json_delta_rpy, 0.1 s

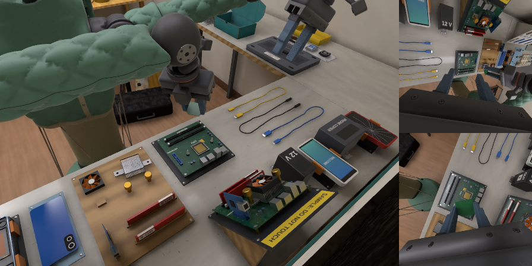R 545 344 200, -19 25 -95, 67 74 6, 37. L 570 566 322, 9 -46 -89, 8 -88 46, 50. Camera 975 165 583, -64 29 -71, 39 92 3

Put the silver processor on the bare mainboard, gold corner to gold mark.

{"right": {"position": {"x": 6.7, "y": -0.1, "z": 20.8}, "rotation": {"roll": 4.8, "pitch": 4.3, "yaw": -2.5}, "grip": 0.31}, "left": {"position": {"x": 0.5, "y": -19.1, "z": 5.5}, "rotation": {"roll": -7.7, "pitch": -0.7, "yaw": 2.0}}}
